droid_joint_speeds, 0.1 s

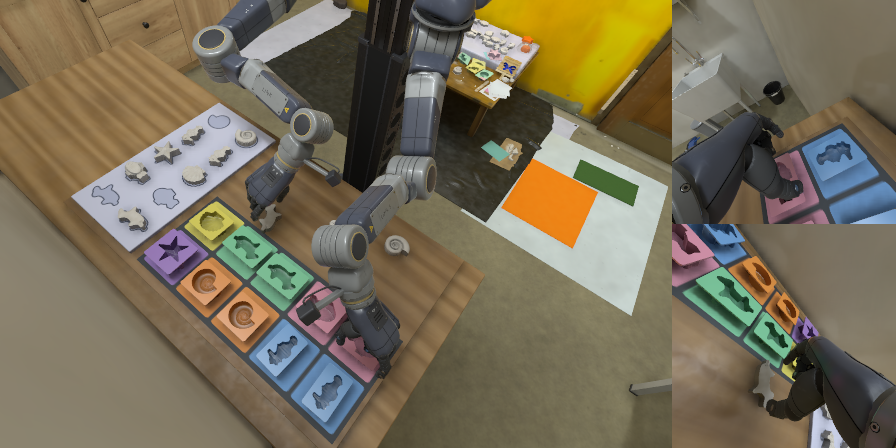R joints -13 77 -87 68 39 -96 79, 510 95 70, -2 -24 -97, 100 -6 0, 41, tips 15 9 124, 15 85 126, 6 44 74, -10 40 66, -22 39 59. L joints 27 62 -27 50 -10 -90 83, 649 470 103, 22 0 -98, 0 -100 0, 50, tips 15 -2 124, 15 -91 125, 7 -44 74, -10 -40 66, -21 -39 60. Torso joints 591. Base. Camera 819 495 783, -45 -29 -84, -62 78 6

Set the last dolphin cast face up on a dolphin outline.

[-0.01, 0.00, 0.00, -0.01, 0.00, 0.00, 0.00, 0.58, 0.000, 0.000, 0.000, 0.000, 0.000, 0.000, 0.000, 0.000, 0.000, 0.000, 0.000, 0.000, 0.000, 0.000, 0.000, 0.07, -0.02, 0.02, 0.04, 0.01, 0.02, -0.07, 0.48, 0.000, 0.000, 0.000, 0.000, 0.000, 0.000, 0.000, 0.000, 0.000, 0.000, 0.000, 0.000, 0.000, 0.000, 0.000, 0.000, 0.000, 0.000, 0.00]
